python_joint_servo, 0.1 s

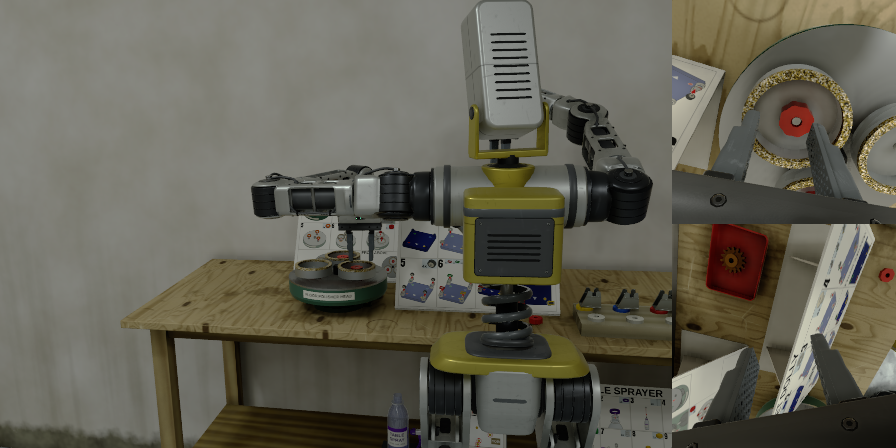R joints 114 -1 -91 42 -72 106 -71, 530 -19 364, 1 0 -100, -90 -44 -1, 45. L joints 72 79 -71 119 88 -93 -138, 359 342 149, 0 0 -100, -5 100 0, 41. Torso joints 449. Base. Camera -1278 110 594, 96 17 -21, 17 -98 -3
right.servo_j([1.993, -0.009, -1.596, 0.737, -1.264, 1.854, -1.241])
right.gripper.move(0.045)
left.servo_j([1.252, 1.376, -1.237, 2.079, 1.529, -1.617, -2.400])
left.gripper.move(0.041)
torso.move(0.449)
base.move(0.000, 0.000, 0.000)

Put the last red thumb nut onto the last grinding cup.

right.servo_j([1.990, -0.005, -1.597, 0.745, -1.264, 1.850, -1.238])
left.servo_j([1.300, 1.302, -1.266, 2.146, 1.535, -1.643, -2.094])
torso.move(0.451)
